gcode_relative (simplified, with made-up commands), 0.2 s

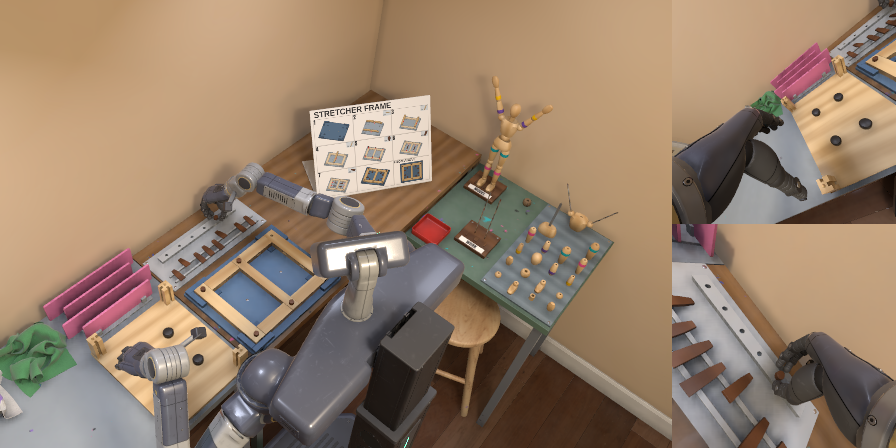R 716 -209 22, 1 0 -100, 93 37 1, 19, tips 15 30 124, 23 64 125, 7 64 125, -10 40 66, -21 39 59. L 348 321 203, 0 0 -100, -100 0 0, 96, tips 15 12 123, 21 -106 124, 4 -106 125, -13 -107 122, -28 -104 102. Base. Camera -335 658 1571, 37 -54 -76, -76 -64 9

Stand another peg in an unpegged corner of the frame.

T1 G91 G1 X-0.3 Y-1.0 Z-0.5 A0.0 B0.0 C0.0 S11.5
T1 M100 (thumb) 0.1 2.0 0.0
T1 M100 (index) 0.0 -2.4 0.1
T1 M100 (middle) 0.0 -2.0 0.0
